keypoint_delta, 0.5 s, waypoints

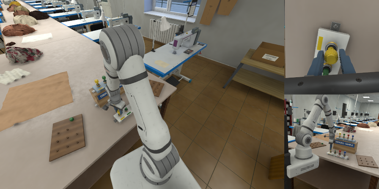R -171 653 442, 0 100 -1, -89 0 46, 31. Base. Camera 730, 0 73 69, 100 0 0

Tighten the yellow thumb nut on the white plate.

R500499500491501524512501478 B500500500
